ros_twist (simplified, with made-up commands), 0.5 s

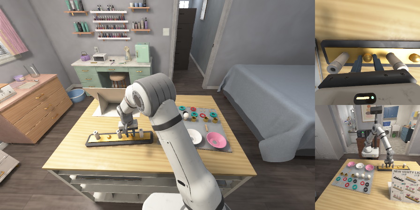R 484 347 866, 0 -1 -100, -19 98 0, 32. Base. Camera 10 153 1514, 78 2 -63, 3 -100 0

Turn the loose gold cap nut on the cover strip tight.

twist: {linear: {x: 0.000, y: -0.001, z: 0.000}, angular: {x: 0.00, y: 0.00, z: 0.43}}
gripper: {position: 0.018}
cmd_vel: {linear: {x: 0.000, y: 0.000}, angular: {z: 0.000}}
